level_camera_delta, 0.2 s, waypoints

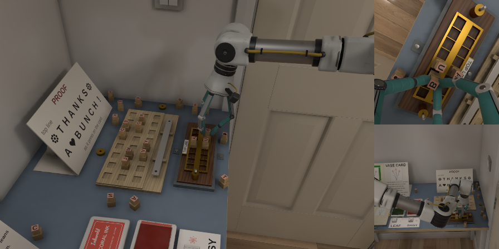R 86 626 726, -17 98 -7, -98 -15 16, 9, tips 0 -18 200, 5 5 200, -6 5 201. Base. Camera 691, 3 64 77, 100 -5 0

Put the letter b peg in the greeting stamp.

R499503496503500501491t500512496i495493497m506490496 B500500500
